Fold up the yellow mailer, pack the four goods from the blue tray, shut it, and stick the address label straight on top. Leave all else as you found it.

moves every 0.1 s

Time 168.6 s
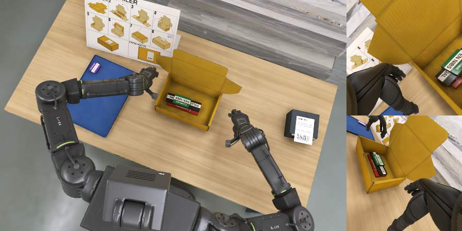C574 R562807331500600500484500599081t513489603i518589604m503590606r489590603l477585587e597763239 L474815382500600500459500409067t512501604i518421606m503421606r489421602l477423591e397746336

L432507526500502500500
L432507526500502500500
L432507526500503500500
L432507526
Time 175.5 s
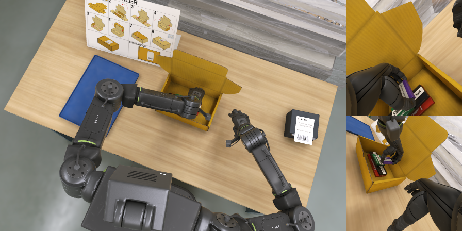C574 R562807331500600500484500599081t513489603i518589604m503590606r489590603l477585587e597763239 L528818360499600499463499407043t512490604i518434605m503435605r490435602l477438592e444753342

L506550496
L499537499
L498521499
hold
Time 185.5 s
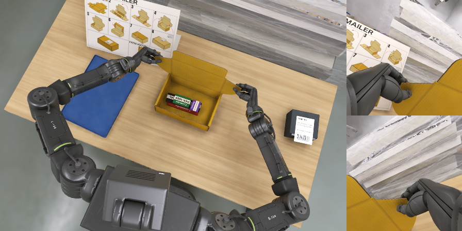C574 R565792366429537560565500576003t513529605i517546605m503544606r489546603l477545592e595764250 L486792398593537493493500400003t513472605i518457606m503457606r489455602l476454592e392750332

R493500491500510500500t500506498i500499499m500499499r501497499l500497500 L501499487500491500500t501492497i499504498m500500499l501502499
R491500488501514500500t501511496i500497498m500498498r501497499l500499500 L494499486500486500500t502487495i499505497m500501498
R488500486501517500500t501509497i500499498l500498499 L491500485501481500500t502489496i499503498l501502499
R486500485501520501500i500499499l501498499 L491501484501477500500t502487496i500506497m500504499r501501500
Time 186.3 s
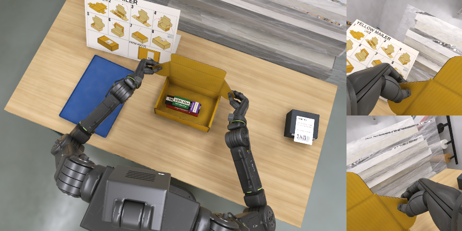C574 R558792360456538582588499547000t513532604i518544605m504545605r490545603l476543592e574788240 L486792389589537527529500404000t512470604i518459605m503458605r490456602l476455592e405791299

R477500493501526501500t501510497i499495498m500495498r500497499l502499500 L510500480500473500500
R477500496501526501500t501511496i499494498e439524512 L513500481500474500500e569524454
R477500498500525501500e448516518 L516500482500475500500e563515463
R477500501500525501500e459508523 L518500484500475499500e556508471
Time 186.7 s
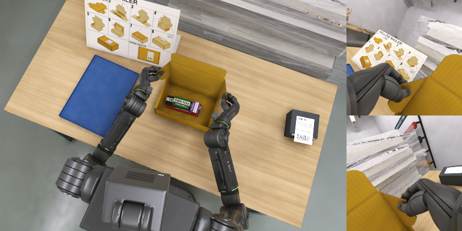C574 R552792358480538591598500521000t513533604i517544605m503544605r490543602l477542592e555797243 L488792384577538551555500416000t513469604i517458605m503458605r490456602l477456591e425800284

R478500502500522501500e465505525 L519500486500478499500e548504480
R481500504501519500500 L519499489500481500500e538501489
R484502500501514500500 L513501489501486499500e519500495
R487506493502508500500 L507505486t500488496e499500497
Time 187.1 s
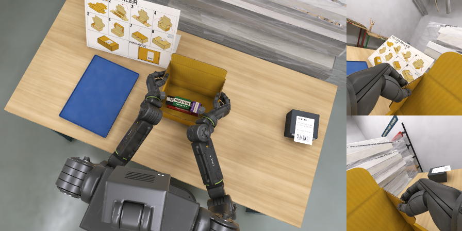C574 R547792359501537593600500499000t514532604i517545605m503544605r490543602l478542592e545799250 L492793381564538567572500431000t513469604i517457606m503458605r490456602l477456591e438801279

R489510487503504500500 L501509483502497498500e483501497
R490513483t499511496i500493497 L498512481502500498500e474501497
R491515483503500501500 L497515481502501498500e471500498
R491516484503499501500 L497517482502501498500e471499500
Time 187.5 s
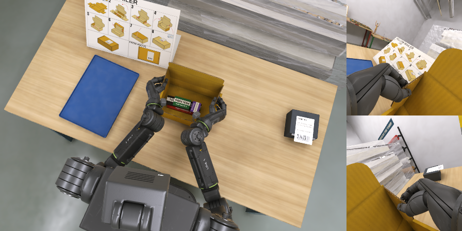C574 R544795354505534594600500495000t513533604i518546605m503544606r490543602l478542592e542800246 L491795376562534570575500434000t513469604i517457606m503457605r490456602l477456591e431801277

R492517485503499500500 L498518484502501498500e472498501
R493518486503499500500 L498519485502501498500t499489497m501504498e473497502
R493519487 L498520486502501498500e477497500
R493520488502499501500 L498522487501501498500
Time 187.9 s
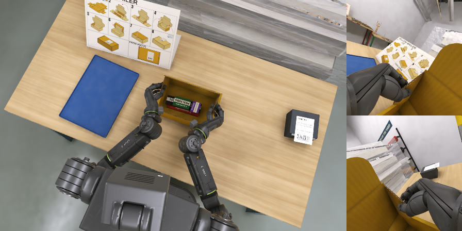C574 R542800349505530595600500495000t513533604i518546605m503545606r490543602l478542592e542800240 L489800371563530572575500434000t513469604i517457606m503457605r490456602l477456591e423801277

R495521488502498501500 L498523488501503498500e488499488
R498522489503496500500 L496523490501505498500e488499486
R499518491502495500500 L497519493501505498500
L498513496500504499500
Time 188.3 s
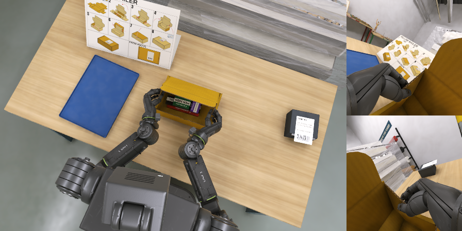C574 R542806345502527596600500498000t513533604i518546605m503545606r490543602l478542592e543801235 L487806367566527570573500432000t512470605i517457606m504457605r490456602l477456591e419800273

hold
hold
L500503501
hold
Ri499492497m500494497
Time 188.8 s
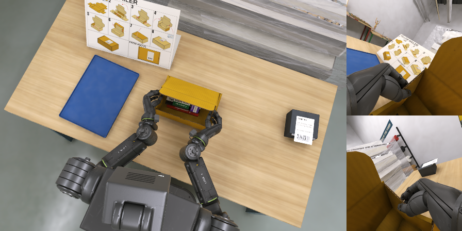C574 R542807344501527596600500499000t513533604i518545605m503545606r490543602l478542592e544801234 L487807366566527570573500431001t512470605i517457606m504457605r490456602l477456591e418800272

hold
Rt500507498i499494498m500496498
Rt500502499i500498499m501499499
Rt500499500i500501500m500501500r500501500l500501500
Rt500499500i500502500m500502500r500502500l500502500
Rt500498500i500502500m500502500r500503500l500503500
Rt500498500i500502500m500503500r500503500l500503500
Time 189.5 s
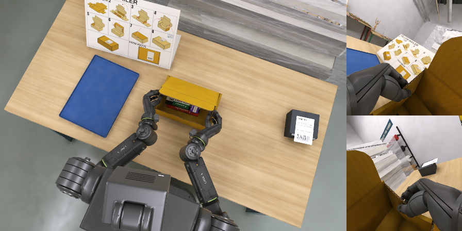C574 R541808345500528596600500500005t512530604i518548605m503547606r490545602l478544592e544801234 L487807367566527570573500431001t512470605i517457606m504457605r490456602l477456591e418800272

Rt500494500i500506500m500509500r500508500l500507500
Rt500488500i500513500m501514499r500510500l500516500
Rt500484500i500520499m501518498r500514500l500520500
Rt500481500i500520499m500518499r500516501l499519501
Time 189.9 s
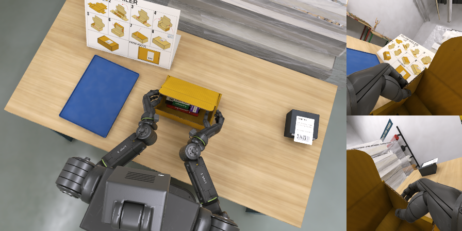C574 R541808345500528596600500500034t512517604i518564605m504563605r490557602l477562592e544801234 L487807367566527570573500431001t512470605i517457606m504457605r490456602l477456591e418800272

Rt500481500i500517500m500517500r500519501l499519499
Rt500481500i500515501m500516501r500521500l500517496 Lt502488496
Rt500482499i500512501m500516500r500520500l501514495
Rt500487499i500512499m500513500r500517499
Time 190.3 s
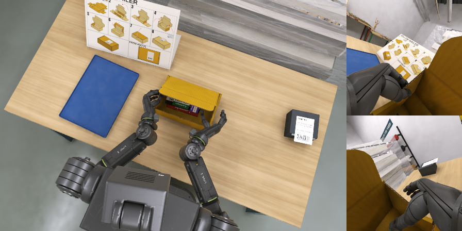C574 R541808345500528596600500500077t512494604i518584606m504584605r490583603l477581589e544801234 L487807367566527570573500431000t512470604i517457606m504457605r490456602l477456591e418800272

Rl500506497
Rl499505497
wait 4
R501499496500499500500
R504495485497495499500
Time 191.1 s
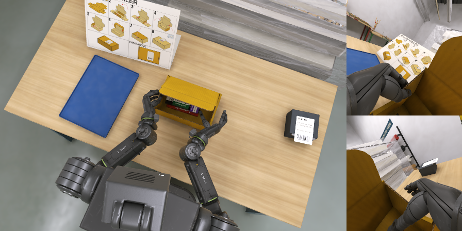C574 R541808345500528596600500500081t512490603i518590604m504589605r490590602l477585587e544801234 L487807367566527570572500431000t513470604i517457606m504457605r490456602l477456591e418800272

R508491474494491498500
R514490475491486497500
R519492483488482496500e551483479
R522495492487480496500e558478489
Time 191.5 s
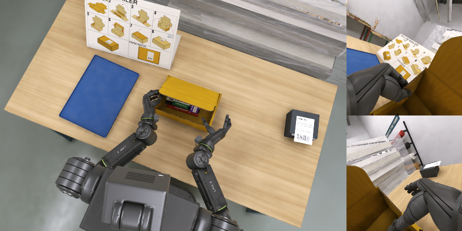C574 R545806338489536593599498513081t512490603i518590604m504589605r490590602l477585587e554798225 L487807367566527570572500431000t513470604i517457606m504457605r490456602l477456591e418800273

R524497497486479495500
R524498498486479496500 Lt500489496m500505497
R524498500486478497500
R522498503486478499500
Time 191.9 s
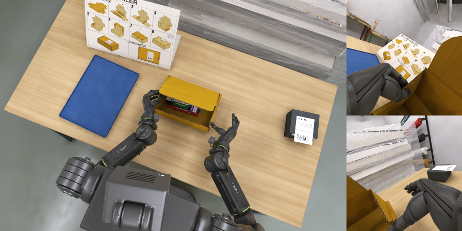C574 R551806337470550581593498536081t512490603i518590604m504589605r490590602l477585587e573789224 L487807367566527570572500431000t512470604i517457606m503458605r490456602l477456591e418800273

R521499506487478501500
R519501510487478504500
R516502514488479507500
R513503518489480511500
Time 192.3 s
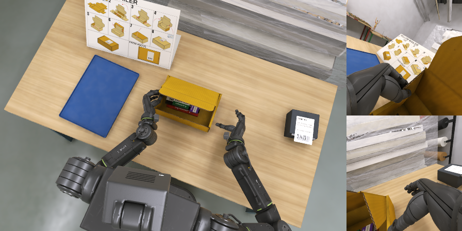C574 R557806339451560563582507557081t512490603i518590604m504589605r490590602l477585587e588776229 L487808367566527570572500431000t512470604i517457606m503458604r490456602l477456591e418800273

R509504522490481514500
R506504525491483517500
R504505528491484519500
R503505529491485520500
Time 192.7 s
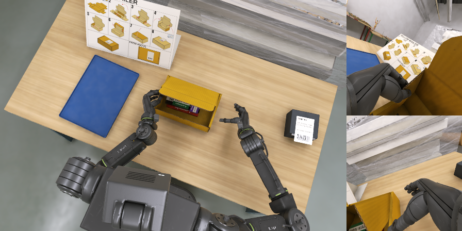C574 R558808346430555545566526571081t512490603i518590604m504589605r490590602l477585587e596766239 L487808367566527570572500431000t512470604i517457606m503458604r490456602l477456591e418800273

R503506531492486519500
R503506532492486519500
R503505532493486519500
R500505531493485520500
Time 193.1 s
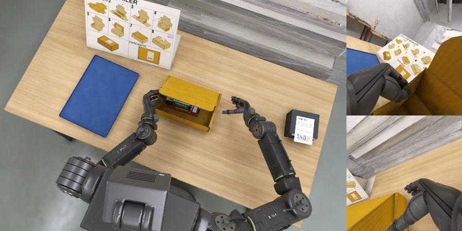C574 R560811355414542527546546576081t512490603i518590604m504589605r490590602l477585587e595762253 L487808367566527570572500431000t512470604i517457606m503458604r490456602l477456591e418800272

R498505531493485520500
R496505531493485520500
R492506530494486519500
R478505528495489516500
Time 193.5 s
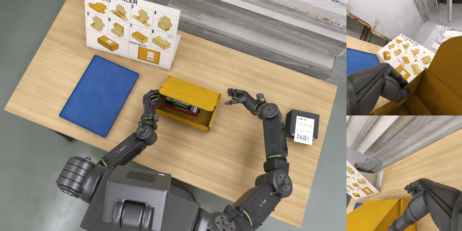C574 R559812365403523509521560577081t512490603i518590604m504589605r490590602l477585587e582767272 L487808367566527570572500431000t512470604i517457606m503458604r490456602l477456591e418800272

R465504525496492511500 Lt500489497i499509497
R460502516497496506500
R464501507
R477500500
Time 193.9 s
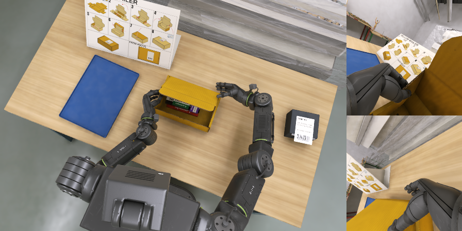C574 R548813372401513501510564576081t512490603i518590604m504589605r490590602l477585587e570766285 L487808367566527570572500431000t512471604i517457606m503458604r490456602l477456591e418800272

R488500498500500500500
Li500510496
hold
Rl500502499
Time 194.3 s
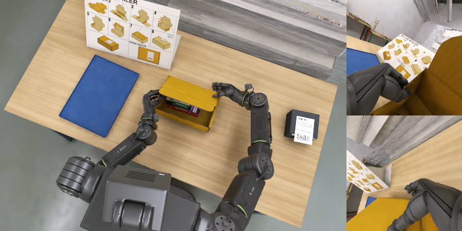C574 R545813371401513501509564576081t513489603i518590604m504589605r490590602l477585587e571767283 L487808367566527570572500431000t512470604i519457606m503458604r490456602l477456591e418800272

Rl499503498 Li498508496
Lt500494498i499504498m500502499
Lt499500500i500501500m500500501
Lt500501500i501499500m500499500r500499500l500499500
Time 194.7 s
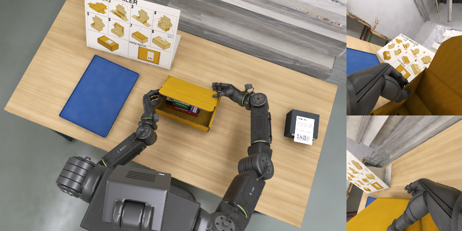C574 R545813371401513501509564576081t513489603i518590604m504589605r490590602l477585587e571767283 L487808367566528569572500431002t512471604i519456606m503457605r490456602l477456591e418800272

Lt500502500i500499500m500498500r500498500l500498500
Lt500502500i500497500m500498499r500497500l500497500
Rt498500500 Lt500502500i500497500m500497500r500496500l500496500
Lt500509500i501486499m500489500r500490500l500490500
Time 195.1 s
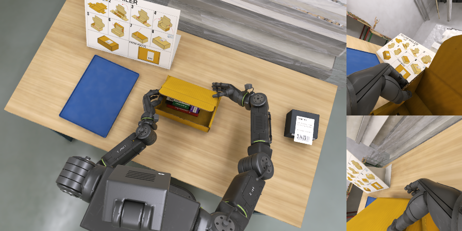C574 R545813371401513501509564576081t513489603i518590604m504589605r490590602l477585587e571767283 L487808367567528569572499430007t512474605i518455606m503454604r490453602l477453591e418800272

Lt500513500i500479498m500485501r500485500l500485501
Rt498501500 Lt500512500i499479497m500487501r500489500l500485500
Lt500506500i499489499m500490501r500491500l500490500
Lt501500500i499498501l500494500
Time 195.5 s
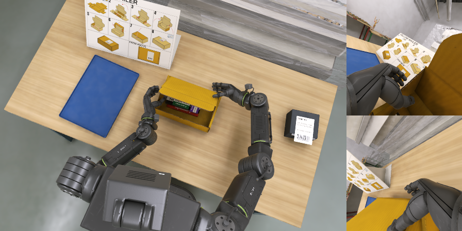C574 R545813371401513501509564576081t513489603i518590604m504589605r490590602l477585587e571767283 L487808367567528569572499430037t512486605i518434605m503439606r490439602l477437592e418800273

Li500502501
L494496492501502501500t500499500
L485489480503506504500
Rt497501500 L478484473505510507500
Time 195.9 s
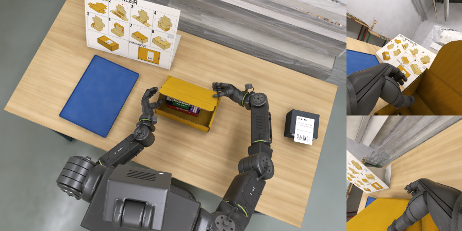C574 R545813372401513501509564576081t513489603i518590604m504589605r490590602l477586587e571767283 L485806364569528567569502428036t513485605i518436605m503437606r490437602l477434592e415800271

L478483475507515511500
L481485482509518513500
Rt498501499 L483487488509519514500e448475514
Rt498502500 L484487490509520514500e449472518
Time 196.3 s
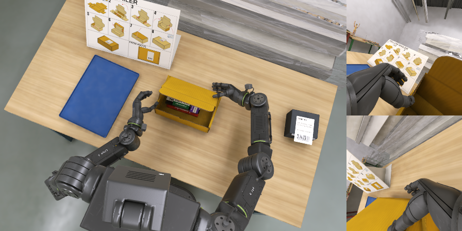C574 R545813371401513501509564576081t513490603i518590604m504589605r490590602l477586587e571767283 L479802358576533556553518417036t512485605i518436605m503437606r490437602l477434592e399794271

L485487490509520514500e451469520
Rt498502500 L485487490509520514500e454467520
Rt497503500 L486487490510520514500e458464520
Rt498503500 L487487490510519514500
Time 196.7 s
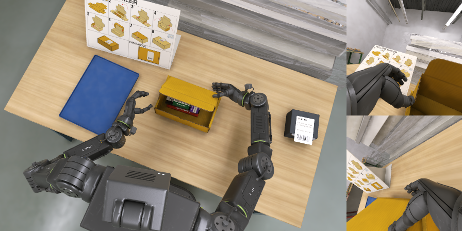C574 R545813371401513501509564576081t512492603i518590604m504589605r490590602l477586587e571767283 L474798354581541542530533411036t512485605i518436605m503437606r490437602l477434592e383783277

Rt498503501 L489486490510519514500
L490485490511518515500
L493483490512517516500
L497482489513515516500
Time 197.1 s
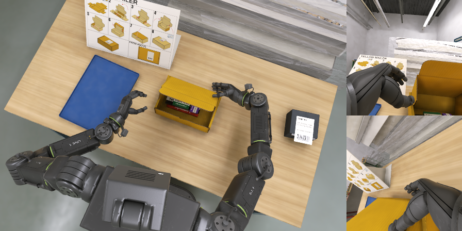C574 R545813371401513501509564576081t512493604i518590604m504589605r490590602l476587587e571767283 L471793351581550532505547412036t512485605i518436605m503437606r490437602l477434592e373771282

Rt499501499 L503481488514513517500
L511479488516509517500
L519477488519505516500
Rt499500500 L525476488520501515500
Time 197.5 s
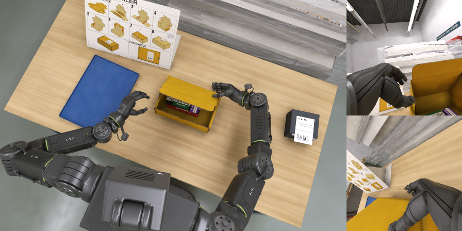C574 R545813371401513501510564576081t513494603i518590604m504589605r490590602l476587586e571767283 L475787348574558534487562422036t512485605i518436605m503437606r490437602l477434592e369764289

L530476487521499514500
L534475487522497513500e526529515
Rt499500500 L536475487522496513500
L543476487521495511500
